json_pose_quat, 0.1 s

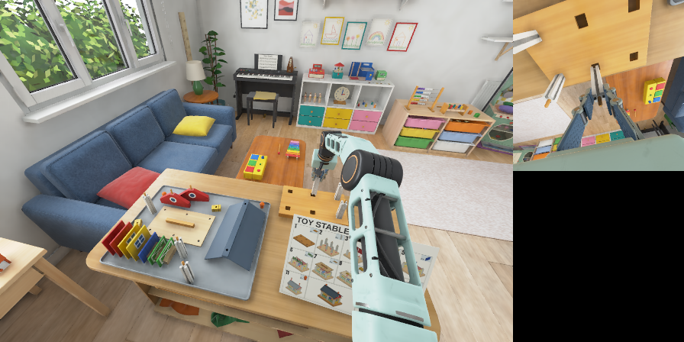R 805 30 154, 33 0 -94, 0 100 0, 23. Base. Camera 4 154 810, 75 17 -63, 22 -97 0
{"arm": {"position": [0.805, 0.030, 0.154], "rotation": [0.169, 0.002, 0.986, -0.002], "gripper": 0.023}, "base": [0.000, 0.000, 0.000]}

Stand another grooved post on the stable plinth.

{"arm": {"position": [0.805, 0.031, 0.150], "rotation": [0.170, 0.002, 0.985, -0.002], "gripper": 0.014}}
